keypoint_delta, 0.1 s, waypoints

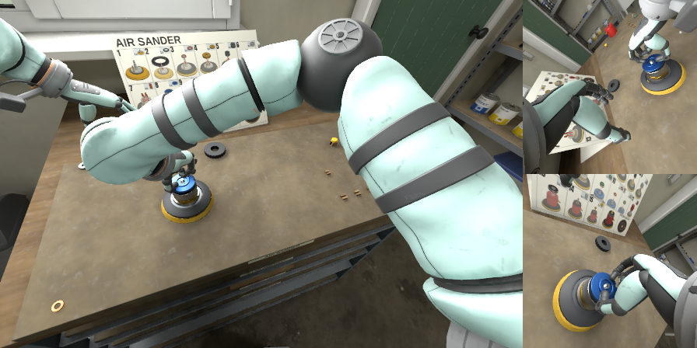R -142 383 309, -3 100 1, 48 0 88, 14, tips 14 20 91, 15 57 92, 5 38 54. L -284 311 378, 0 100 0, -86 0 -51, 62, tips 12 -2 105, 20 -76 105, 5 -77 106. Base. Head -21 36. Camera 477, 6 74 67, 100 -8 0

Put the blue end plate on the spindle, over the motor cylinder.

R500507500507501513493501488t500503499i501496498m500500500 L501500500495499499503500503t500500500i500500500m500500500 B500501501 E501500
